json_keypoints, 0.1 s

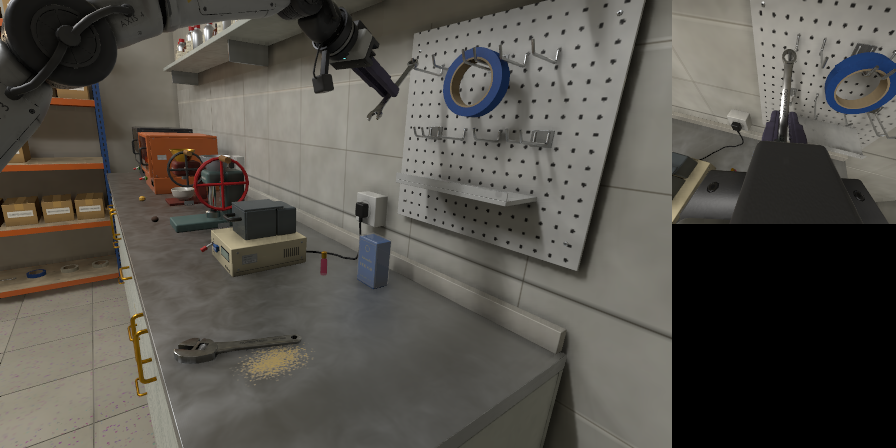R 664 122 441, 89 17 -42, 18 -98 0, 13. Camera 198 -399 374, 55 79 -27, 83 -56 4
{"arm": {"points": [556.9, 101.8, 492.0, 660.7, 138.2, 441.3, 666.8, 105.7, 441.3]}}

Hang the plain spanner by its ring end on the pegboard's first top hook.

{"arm": {"points": [560.7, 102.7, 465.8, 671.3, 132.8, 428.9, 674.8, 113.0, 428.9]}}
